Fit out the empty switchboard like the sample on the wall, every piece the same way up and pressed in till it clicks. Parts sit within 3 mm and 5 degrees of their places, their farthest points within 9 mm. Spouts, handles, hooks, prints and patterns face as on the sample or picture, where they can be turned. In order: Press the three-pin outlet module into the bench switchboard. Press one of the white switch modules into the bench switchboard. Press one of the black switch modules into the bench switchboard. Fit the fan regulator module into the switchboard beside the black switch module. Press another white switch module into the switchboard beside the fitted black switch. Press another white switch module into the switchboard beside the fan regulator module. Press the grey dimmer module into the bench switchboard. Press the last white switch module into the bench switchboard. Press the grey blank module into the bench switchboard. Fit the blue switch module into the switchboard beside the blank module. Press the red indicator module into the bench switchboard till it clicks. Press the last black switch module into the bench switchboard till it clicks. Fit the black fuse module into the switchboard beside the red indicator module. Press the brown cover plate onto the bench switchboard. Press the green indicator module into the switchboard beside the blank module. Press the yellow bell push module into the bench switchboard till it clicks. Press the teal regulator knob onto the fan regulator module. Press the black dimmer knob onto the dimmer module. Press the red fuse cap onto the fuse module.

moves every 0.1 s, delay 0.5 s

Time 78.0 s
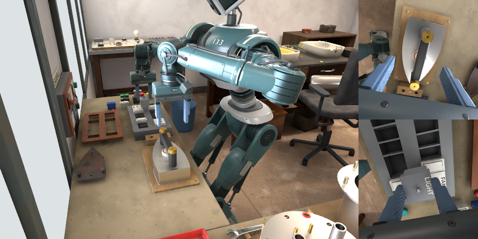C527 R461617531500600500405500469044e454577605 L495593426500600500404500472075e563552398

hold
hold
R499504499
R499508499
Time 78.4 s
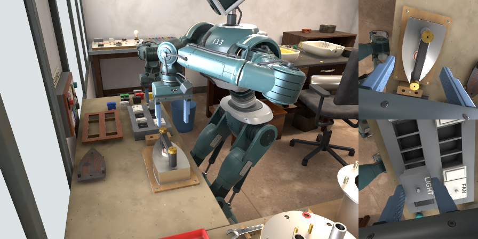C527 R470619529499600500404499471044e453575602 L495593426500600500404500472075e563552398

R499510500
R499511500
R500512500500501500500
R500511500
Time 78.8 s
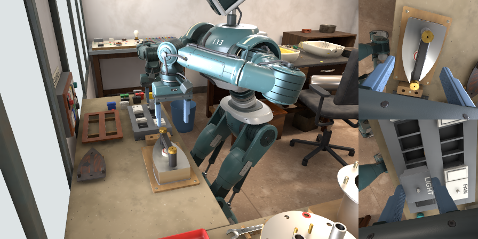C527 R470619529500600500404500471044e453575602 L495593426500600500404500472075e563552398

R500512500
R500515500
R500516501
R500514500
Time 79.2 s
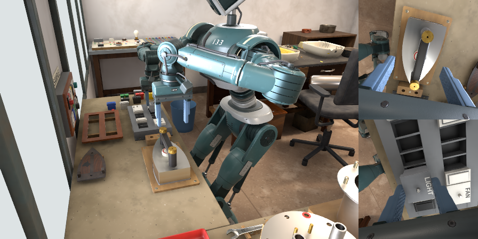C527 R470622529500600500404500471044e453577602 L495593426500600500404500472075e563552398

R500515500
R500517501
R500517501
hold
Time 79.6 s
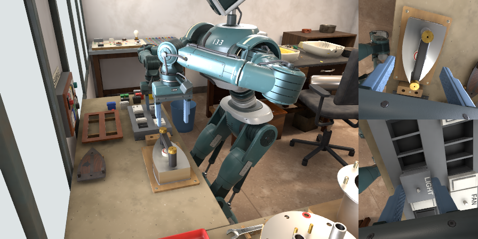C527 R470629529500600500404500472044e454580602 L495593426500600500404500472075e563552398

hold
R500509501
R500502501501500500511
R500500501
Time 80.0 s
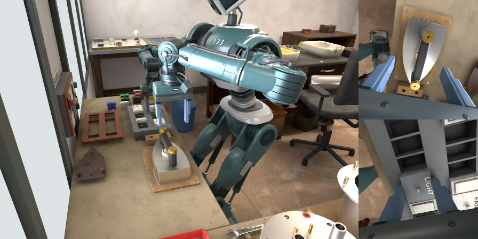C527 R470630529499600500404499472044e455580603 L495593426499600500404499472075e563552398

hold
hold
hold
hold
R500493500
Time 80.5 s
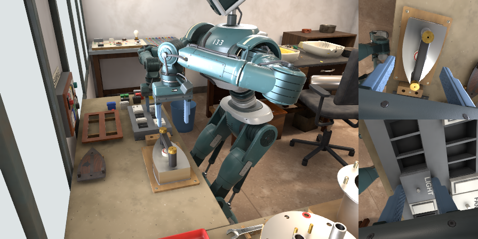C527 R470630529500600500404500472047e454580603 L495593426500600500404500472075e563552398

R500486500
R497482502
R491482506500499500503
R479488515
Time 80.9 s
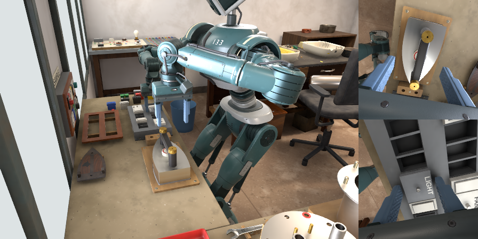C527 R470630529499600500404500472055e454580602 L495593426500600500404500472075e563552398

R467496523500499500500
R459500529500498500500
R456501531
R455503532500498500500
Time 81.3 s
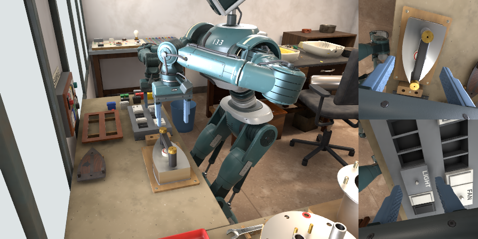C527 R469625529499600500404499472055e454578603 L495593426500600500404500472075e563552398

R456505531500498500500
R458506529
R462505526501499501500
R475504518501498501500
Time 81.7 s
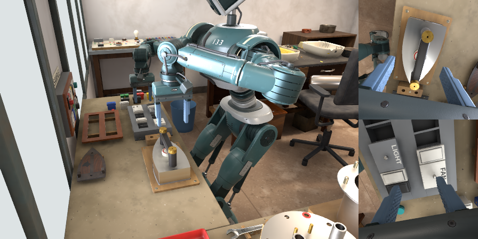C527 R454622540500600500405500469058e457574613 L495593426500600500404500472075e563552398

R487502509
R495501503
hold
hold
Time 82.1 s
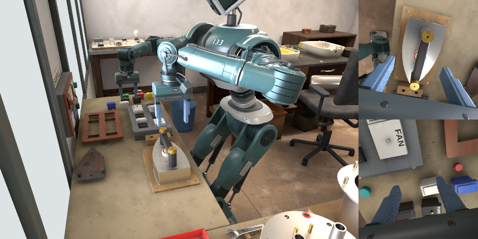C527 R437624551500600500405500468058e462572623 L495593426500600500404500472075e563552398

hold
hold
R500504500
R500508500
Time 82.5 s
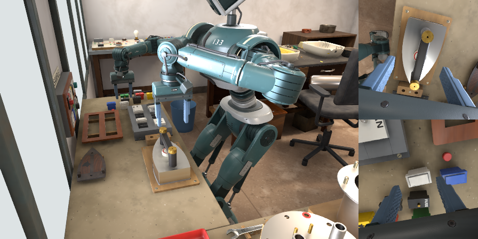C527 R429625556500600500406500466058e462571624 L495593426500600500404500472075e563552398

R500511500
R499513500
R499513500
R500510500
R501506500
R500504500
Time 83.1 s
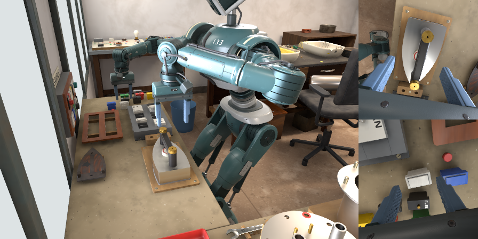C527 R429626556499600500406500466058e463572624 L495593426500600500404500472075e563552398

hold
hold
R500499500500500500478
hold
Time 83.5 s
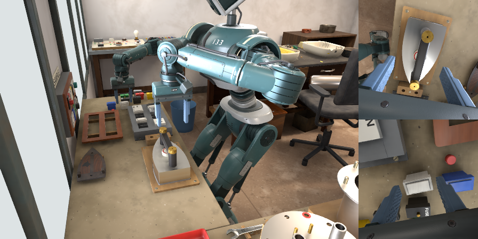C527 R429632556499600501406500466058e463574624 L495593426500600500404500472075e563552398

R500500500
hold
hold
hold
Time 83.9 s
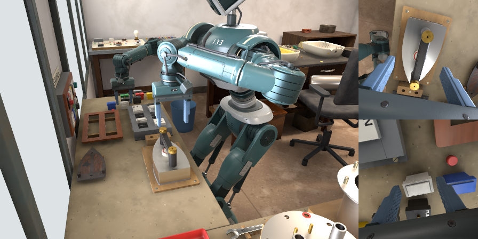C527 R429633556500600500406500466058e463574624 L495593426500600500404500472075e563552398

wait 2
R500495500
R502487497
R507473488e494490494
R513464478500501500500e490489488
R519469466e486493480
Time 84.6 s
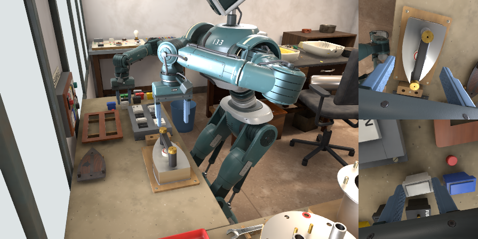C527 R429632556499600500406500466044e463574624 L495593426500600500404500472075e563552398

R525481457500501499500e483499470
R528492452500502499500e483503465
R527498451
R528502451499501500500
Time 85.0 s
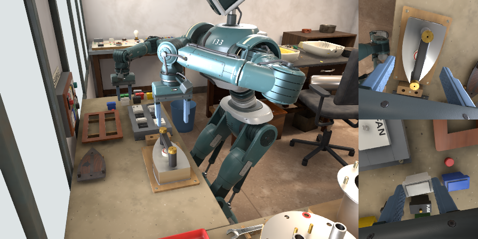C527 R430626554499600500406500466044e462572623 L495593426500600500404500472075e563552398

R527503453499502500500
R526503456
R522503461500501500500
R515502473
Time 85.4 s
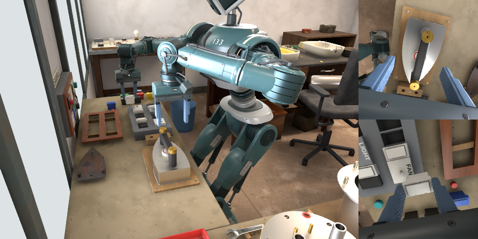C527 R442617534500600501405500469044e455571610 L495593426500600500404500472075e563552398

R508501485
R503501495
hold
hold
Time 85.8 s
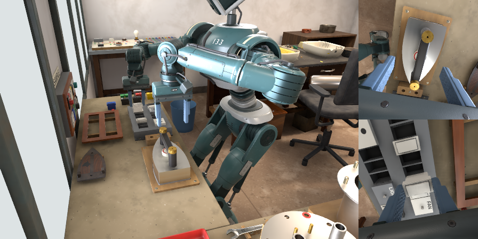C527 R454618515500600500404500470044e450573591 L495593426500600500404500472075e563552398

hold
R499504500500501500500
R499508500
R499511500
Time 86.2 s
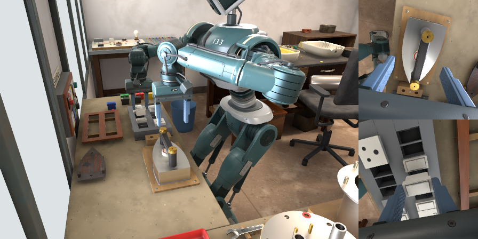C527 R457618509500600500404500471044e450574583 L495593426500600500404500472075e563552398

R499512501
R500511500
R500511500
R500513500
R500515500
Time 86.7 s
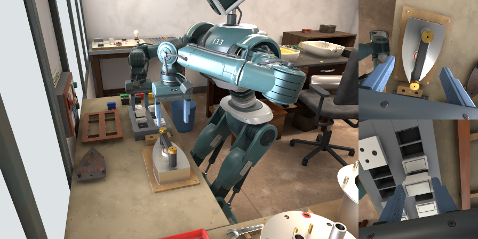C527 R457620509500600500404500472044e450575583 L495593426500600500404500472075e563552398

R500517500
R500517500
R500519501
R500516501
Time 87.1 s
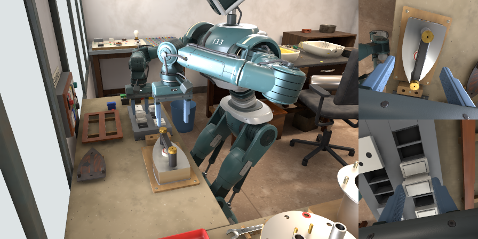C527 R457625509500600500404500472044e451577584 L495593426500600500404500472075e563552398

R500517501
hold
hold
R500508501
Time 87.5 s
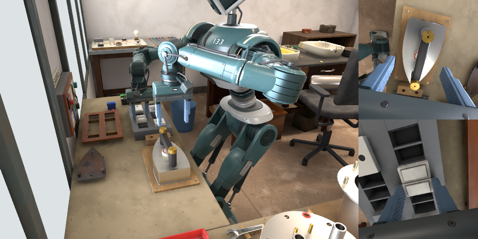C527 R457630509499600500404499472044e451579584 L495593426500600500404499472075e563551398

R500501501500500499511
R500500501
R500499500
hold
hold
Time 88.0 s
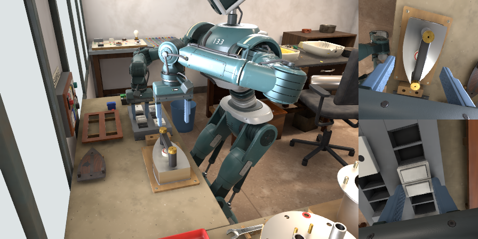C527 R457630509499600500404499472044e451579584 L495593426499600500404499472075e563552398

hold
R500494504
R499488510500500500503
R496486523500501500500
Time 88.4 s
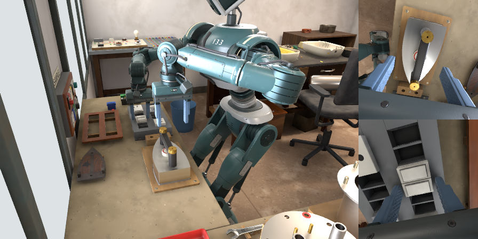C527 R457630509500600500404500472055e451579584 L495593426500600500404500472075e563552398

R493487536500502500500
R491492546500502500500
R491498551500502500500
R491501552501502500500
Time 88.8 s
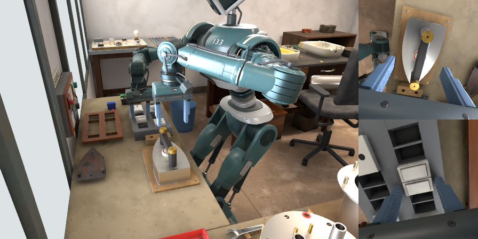C527 R457629509500600500404500472055e451579585 L495593426500600500404500472075e563552398

R491500552501502500500
R490500552500503500500
R490500552500503500500
R491501553501502500500
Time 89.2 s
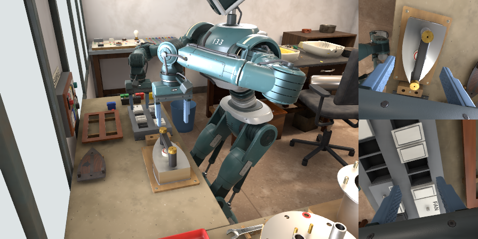C527 R454623524500600500404500474058e452576599 L495593426500600500404500472075e563552398

R491501553501502500500
R490501552500502500500
R490502551500502500500
R490502552501503500500
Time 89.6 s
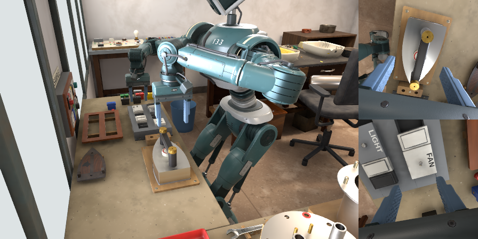C527 R449623547499600500403499477058e461572621 L495593426500600500404500472075e563552398

R491502551
R492502548500502500500
R493502542500502500500
R495501529
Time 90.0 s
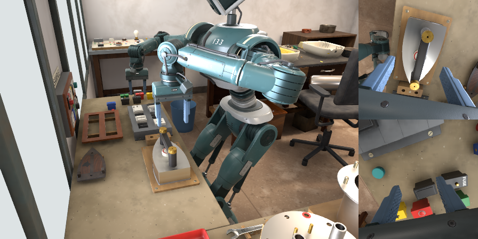C527 R446624567499600500402499480058e475567639 L495593426500600500404500472075e563552398

R497500514500501500500
R498500505
hold
hold
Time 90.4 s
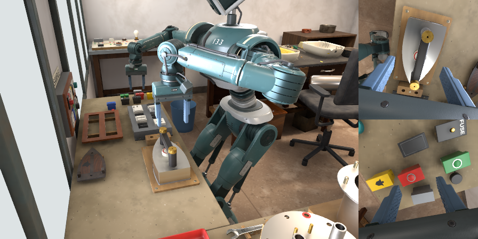C527 R441625592499600500401499484058e489560649 L495593426500600500404500472075e563552398

hold
hold
R501504500
R501508500
